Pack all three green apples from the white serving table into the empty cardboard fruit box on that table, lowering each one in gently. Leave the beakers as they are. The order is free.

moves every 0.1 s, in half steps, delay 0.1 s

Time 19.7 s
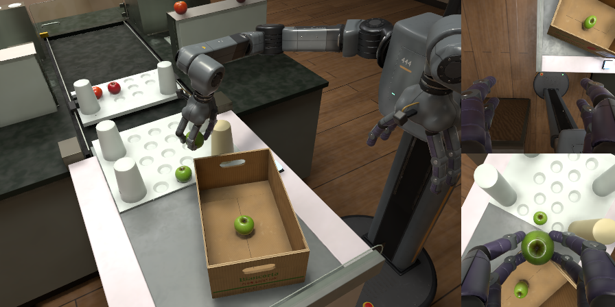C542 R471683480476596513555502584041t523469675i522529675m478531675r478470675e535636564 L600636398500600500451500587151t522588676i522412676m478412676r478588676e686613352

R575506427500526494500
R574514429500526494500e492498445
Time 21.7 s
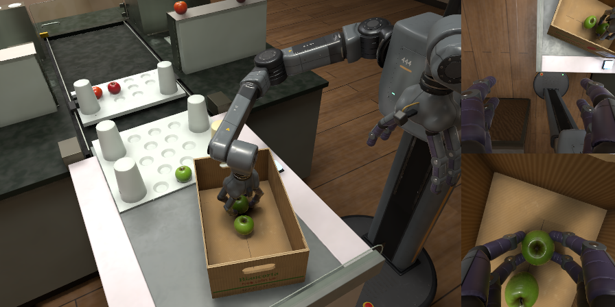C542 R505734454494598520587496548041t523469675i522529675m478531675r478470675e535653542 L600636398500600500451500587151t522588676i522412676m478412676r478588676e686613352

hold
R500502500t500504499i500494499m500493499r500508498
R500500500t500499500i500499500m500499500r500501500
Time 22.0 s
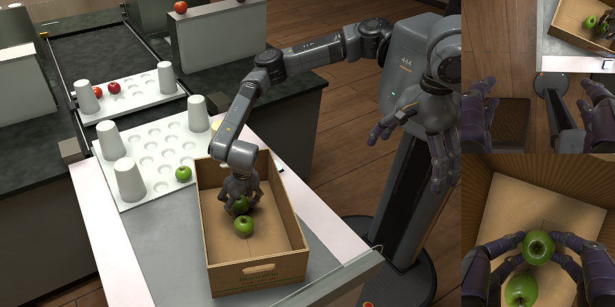C542 R505734454494598520587496548041t523469675i522529675m478531675r478470675e535653542 L600636398500600500451500587151t522588676i522412676m478412676r478588676e686613352

Rt500498500i500501500m500501500r500498500
R500498500t500497500i500502500m500502500r500497500
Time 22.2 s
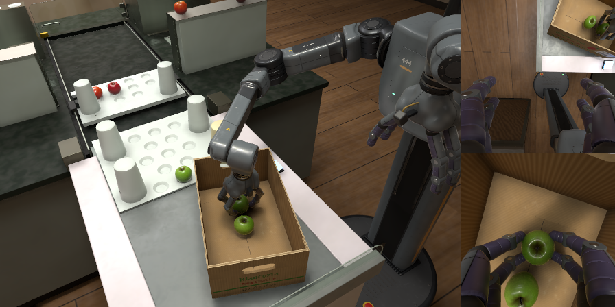C542 R505734454494598520587496548043t523468675i522530675m478532675r478469675e535653542 L600636398500600500451500587151t522588676i522412676m478412676r478588676e686613352

R501486496t500497500i500503500m500503500r500497500
R502466492t500492500i500510500m500508500r500491500
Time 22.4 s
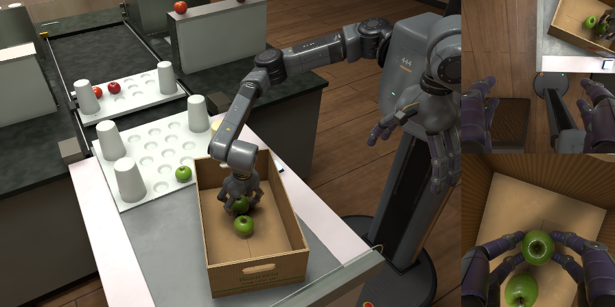C542 R505734454494598520587495548046t523466675i522532675m478534675r478467675e535653542 L600636398500600500451500587151t522588676i522412676m478412676r478588676e686613352

R504438489t500484501i500518501m500516501r500483501
R502414486t499478501i500524501m500523501r500477501
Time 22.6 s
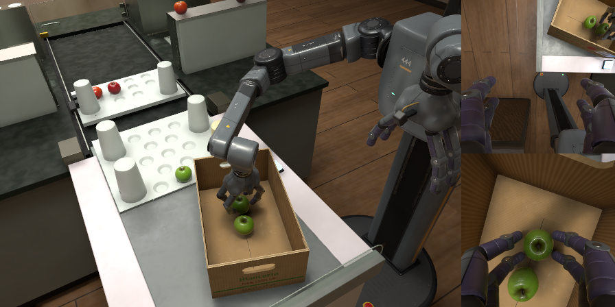C542 R505729453494598520587496548057t523461675i522537675m478538676r478462675e535652542 L600636398500600500451500587151t522588676i522412676m478412676r478588676e686613352

R499400489m500518500r500482500
R491394495i500511500
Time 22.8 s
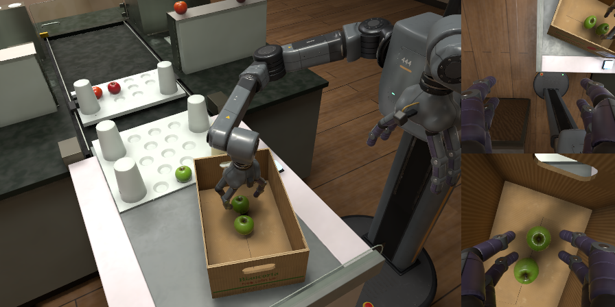C542 R505718451494598520587496548087t522446676i522553676m478553677r478447676e534648542 L600636398500600500451500587151t522588676i522412676m478412676r478588676e686613352

R476398509496500499500t500497500
R461406526492500498500
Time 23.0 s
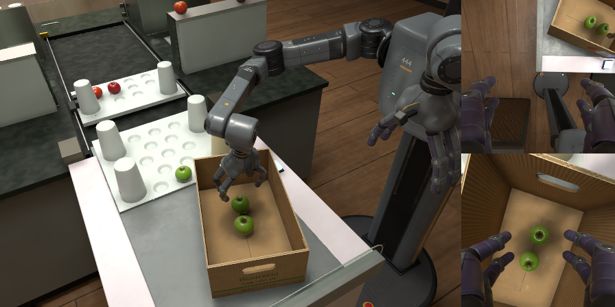C542 R505709451494598520587496548096t522442676i522558676m478558676r478442676e533644541 L600636398500600500451500587151t522588676i522412676m478412676r478588676e686613352

R445422544490500497500
R434438557488500498500
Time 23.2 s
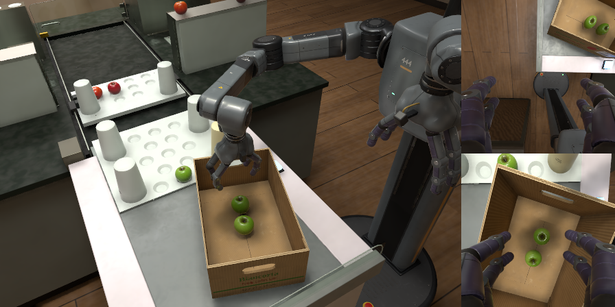C542 R499697454494599515587497549099t522441676i522559676m478559676r478441676e533640545 L600636398500600500451500587151t522588676i522412676m478412676r478588676e686613352

R427460567486500498500
R423476573486500498500
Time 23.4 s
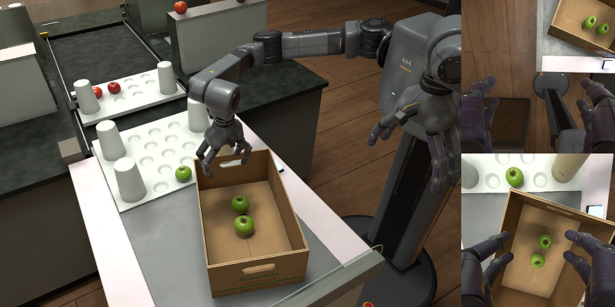C542 R491691461495599510587499549099t522441676i522559676m478559676r478441676e533638551 L600636398500600500451500587151t522588676i522412676m478412676r478588676e686613352

R422490576486500498500
R422498576486500498500
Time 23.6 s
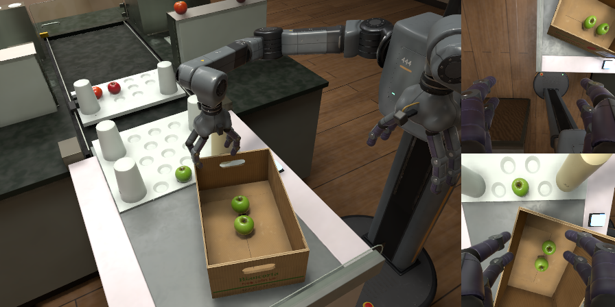C542 R483689469496600505587501549099t522441676i522559676m478559676r478441676e534637557 L600636398500600500451500587151t522588676i522412676m478412676r478588676e686613352

R422508576487500500500
R422516576487500500500
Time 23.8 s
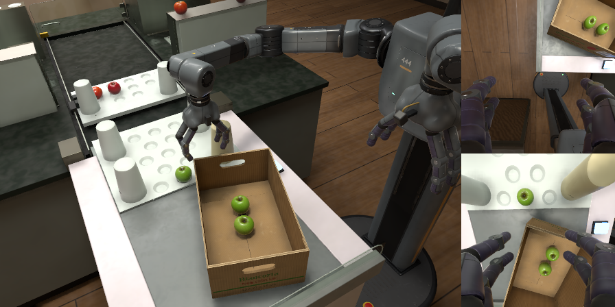C542 R474689477497600500587503549099t522441676i522559676m478559676r478441676e535637563 L600636398500600500451500587151t522588676i522412676m478412676r478588676e686613352

R423528573488500498500
R428540566490500499500
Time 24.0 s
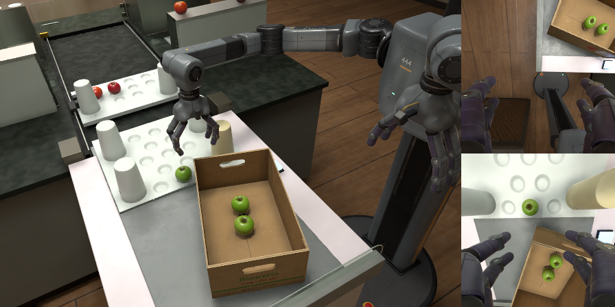C542 R466691486498600495587505549099t522441676i522559676m478559676r478441676e537638567 L600636398500600500451500587151t522588676i522412676m478412676r478588676e686613352

R438562552493500502500
R450578539
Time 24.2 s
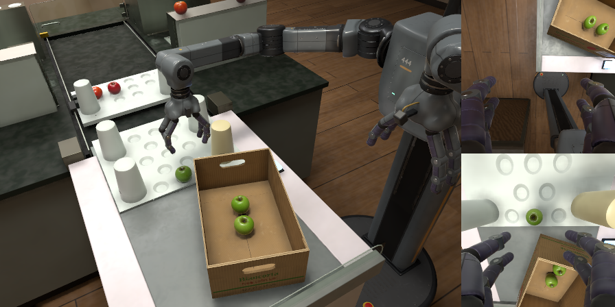C542 R458696493498600491587506549099t522441676i522559676m478559676r478441676e537639569 L600636398500600500451500587151t522588676i522412676m478412676r478588676e686613352

R469580520499500502500
R484574504
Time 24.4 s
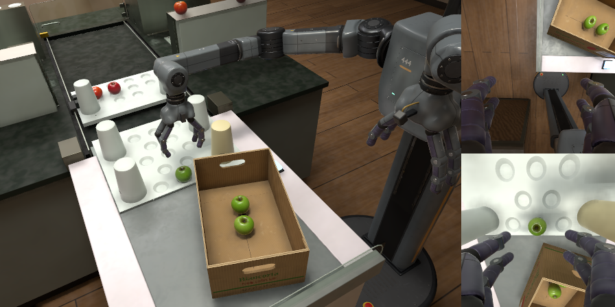C542 R453705497498600490587506549099t522441676i522559676m478559676r478441676e537641569 L600636398500600500451500587151t522588676i522412676m478412676r478588676e686613352

R495562496
R499544496
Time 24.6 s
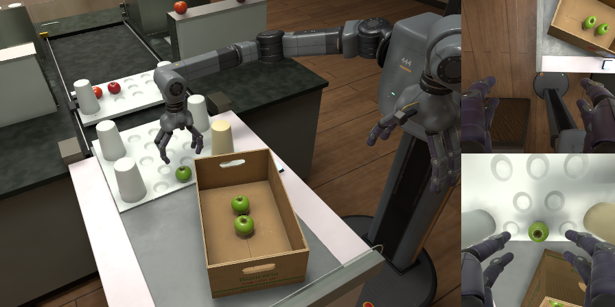C542 R451713497498600491587506549099t522441676i522559676m478559676r478441676e537644567 L600636398500600500451500587151t522588676i522412676m478412676r478588676e686613352

R503522497
R502506499
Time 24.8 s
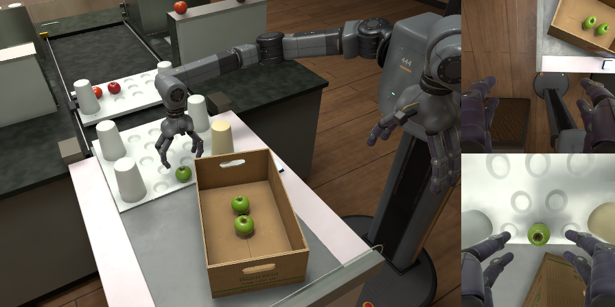C542 R451717496498600491587506549099t522441676i522559676m478559676r478441676e537646566 L600636398500600500451500587151t522588676i522412676m478412676r478588676e686613352

hold
hold
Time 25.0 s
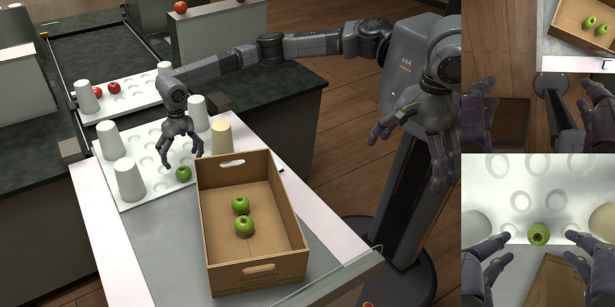C542 R451718496498600491587507549099t522441676i522559676m478559676r478441676e538646566 L600636398500600500451500587151t522588676i522412676m478412676r478588676e686613352

R501514496t500506500i500497500m500496500r500505500
R500532494498500499500t500514500i500489500m500488500r500513500
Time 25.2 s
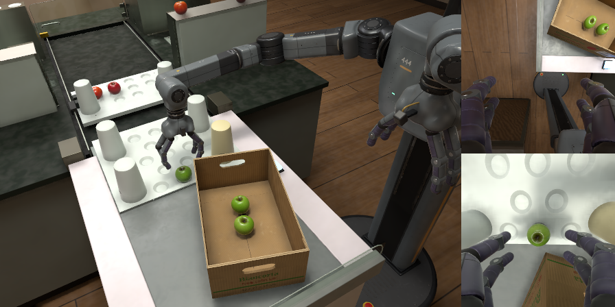C542 R451718496497600490587507549099t522441676i522559676m478559676r478441676e538646566 L600636398500600500451500587151t522588676i522412676m478412676r478588676e686613352

R500548494t500512500i500489500m500488500r500513500
R500556494t500509500i500489500m500488500r500512500
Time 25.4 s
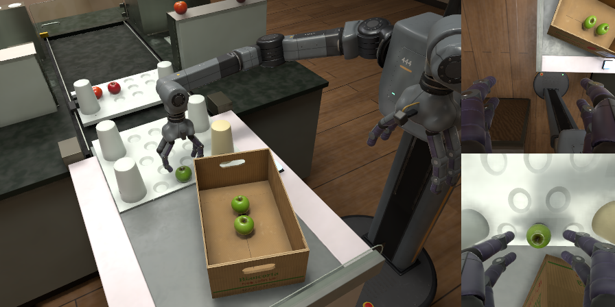C542 R452722495498599490587507549083t522451676i522553676m478552676r478449676e538648565 L600636398500600500451500587151t522588676i522412676m478412676r478588676e686613352

R500554494t500511500i500488500m500488500r500512500
R500546494t500511500i500488500m500488500r500512500
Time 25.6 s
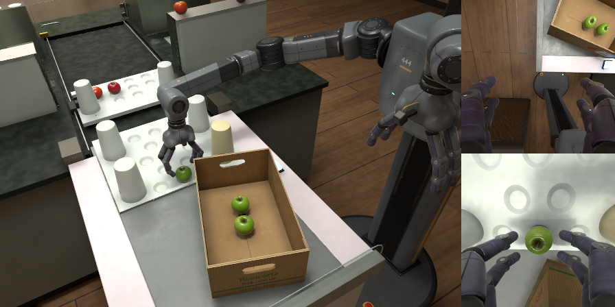C542 R451727495498599490587507549075t522454676i522548676m478547676r478454676e538650564 L600636398500600500451500587151t522588676i522412676m478412676r478588676e686613352

R499530498t500512500i500488500m500488500r500512500
R501518498t500505500i500488500m500489500r500510500
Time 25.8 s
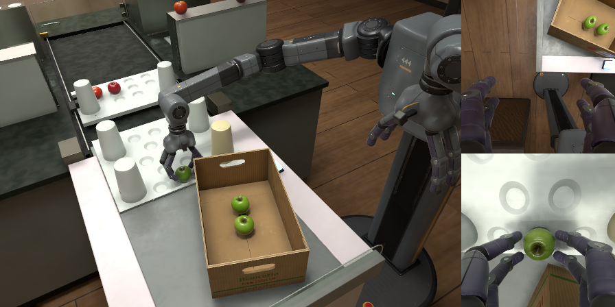C542 R451733494498599490587507549056t522464676i522539676m478538676r478464676e538652562 L600636398500600500451500587151t522588676i522412676m478412676r478588676e686613352

Rt500505500i500494500m500495500r500505500
Rt500503499i500497499r500502500
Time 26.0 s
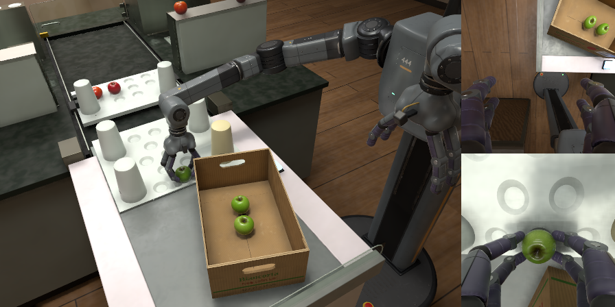C542 R451735494498599490587507549048t522467676i522534677m478533676r478468676e538652562 L600636398500600500451500587151t522588676i522412676m478412676r478588676e686613352

Rt500508497i500491497m500491497r500509497
Rt500513496i500483495m500484495r500516495
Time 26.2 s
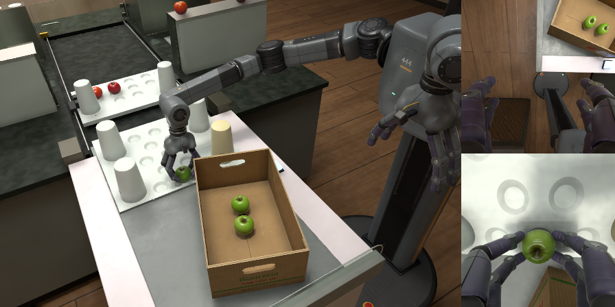C542 R451735494498599490587507549047t522468676i522534676m478533676r478468676e538652562 L600636398500600500451500587151t522588676i522412676m478412676r478588676e686613352

R499496502t500514496i500481494m500482494r500518494
R501486502m500483495r500517496
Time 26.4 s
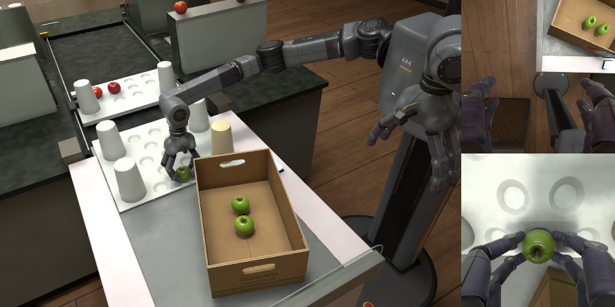C542 R451735494498599490587507549045t522469675i522533676m478531675r478470675e538652562 L600636398500600500451500587151t522588676i522412676m478412676r478588676e686613352

R501470502i500482495r500516496
R501456502
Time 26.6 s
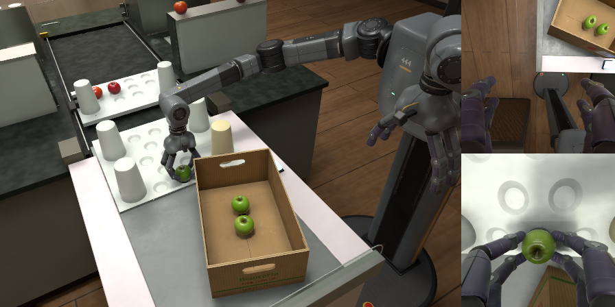C542 R451733494498599490587507549044t523469675i522533675m478531675r478470675e538652562 L600636398500600500451500587151t522588676i522412676m478412676r478588676e686613352

R502442507
R502434507
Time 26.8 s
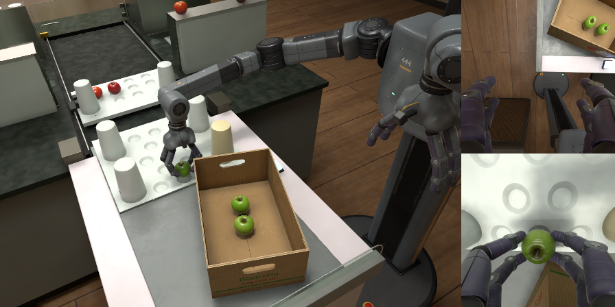C542 R452728495498599490587507549044t523469675i522533675m478531675r478470675e538650564 L600636398500600500451500587151t522588676i522412676m478412676r478588676e686613352

R501436504
R503448505
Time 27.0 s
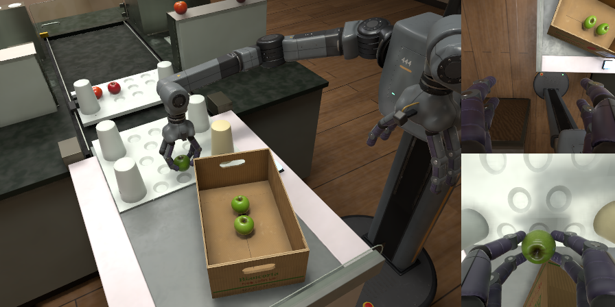C542 R452720495497599490587507549044t523469675i522533675m478531675r478470675e538648566 L600636398500600500451500587151t522588676i522412676m478412676r478588676e686613352

R501470504
hold
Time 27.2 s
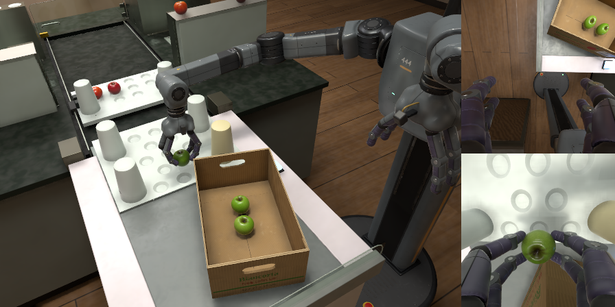C542 R452715496497599490587508549044t523469675i522533675m478531675r478470675e538646567 L600636398500600500451500587151t522588676i522412676m478412676r478588676e686613352

R500500500
hold
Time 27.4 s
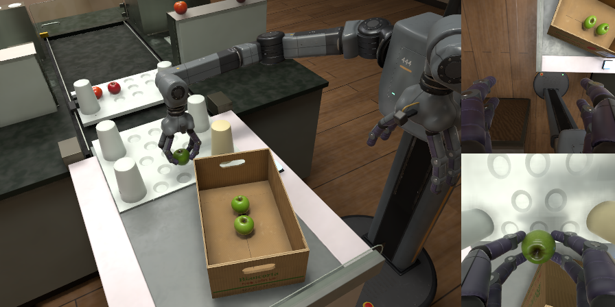C542 R452715496498599490587507549044t523469675i522533675m478531675r478470675e538646567 L600636398500600500451500587151t522588676i522412676m478412676r478588676e686613352

R500496500
R502482501
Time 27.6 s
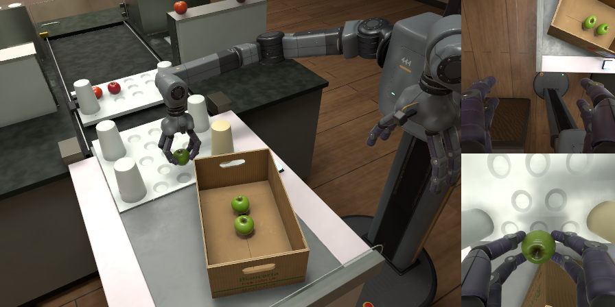C542 R452715496498599490587507549044t523469675i522533675m478531675r478470675e538646567 L600636398500600500451500587151t522588676i522412676m478412676r478588676e686613352

R503462503
R505434504
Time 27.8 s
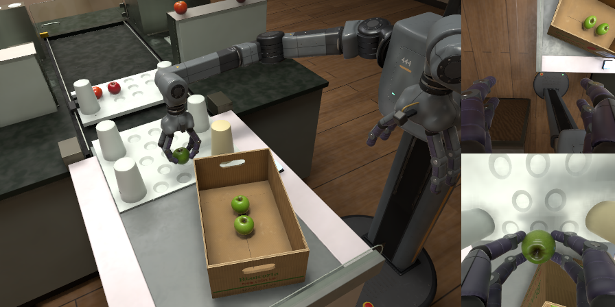C542 R452712496498599490587507549044t523469675i522533675m478531675r478470675e538645567 L600636398500600500451500587151t522588676i522412676m478412676r478588676e686613352

R508414500
R522410482
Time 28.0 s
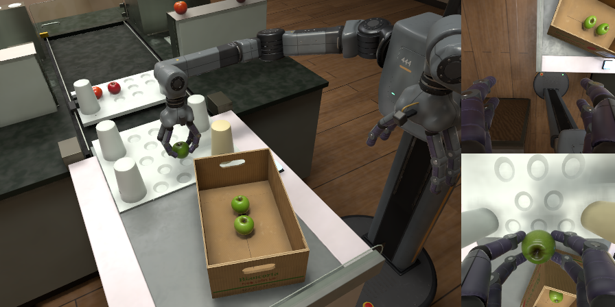C542 R452704496497599490587507549044t523469675i522533675m478531675r478470675e538643568 L600636398500600500451500587151t522588676i522412676m478412676r478588676e686613352

R537416461
R550432440
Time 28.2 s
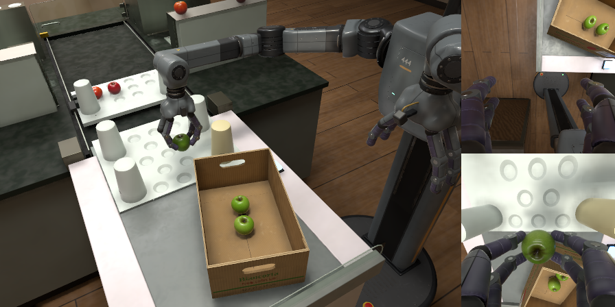C542 R456695494497599489587508549044t523469675i522533675m478531675r478470675e537640569 L600636398500600500451500587151t522588676i522412676m478412676r478588676e686613352

R556450425
R561466418
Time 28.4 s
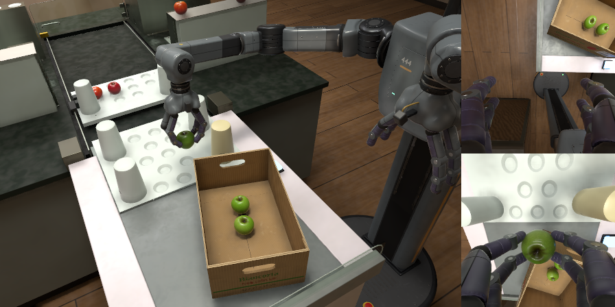C542 R461688486497599489587508549044t523469675i522533675m478531675r478470675e537638569 L600636398500600500451500587151t522588676i522412676m478412676r478588676e686613352

R561476416
R564486415
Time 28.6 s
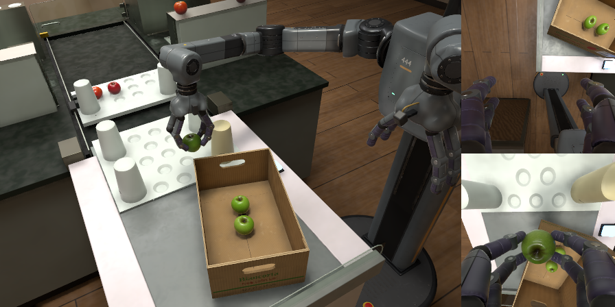C542 R468684477497599490587508549044t523469675i522533675m478531675r478470675e536637566 L600636398500600500451500587151t522588676i522412676m478412676r478588676e686613352

R564492413
R563496413e490496457
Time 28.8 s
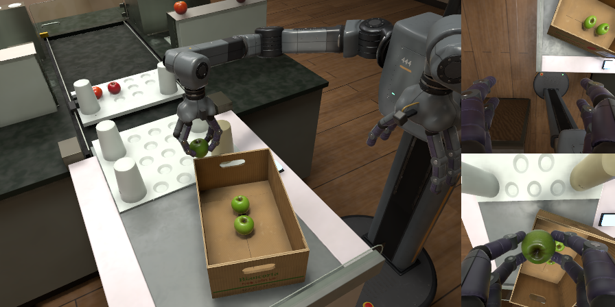C542 R475683468497599490587507549044t523469675i522533675m478531675r478470675e535638562 L600636398500600500451500587151t522588676i522412676m478412676r478588676e686613352

R562498413
R562500413
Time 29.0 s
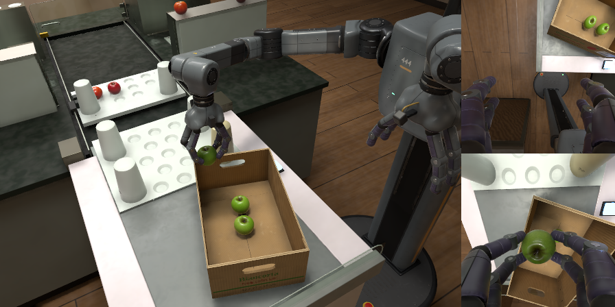C542 R482683458497599490587507549044t523469675i522533675m478531675r478470675e534637557 L600636398500600500451500587151t522588676i522412676m478412676r478588676e686613352

R563504413
R562510414
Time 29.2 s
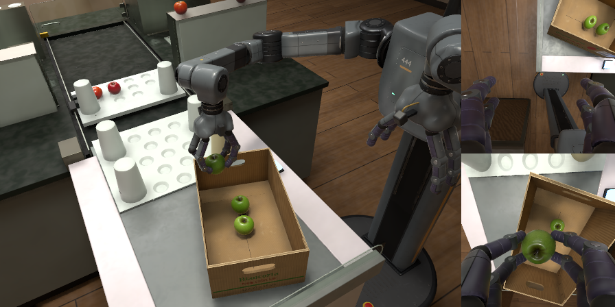C542 R487683451498599490587507549044t523469675i522533675m478531675r478470675e533637551 L600636398500600500451500587151t522588676i522412676m478412676r478588676e686613352

R561518416
R557530417
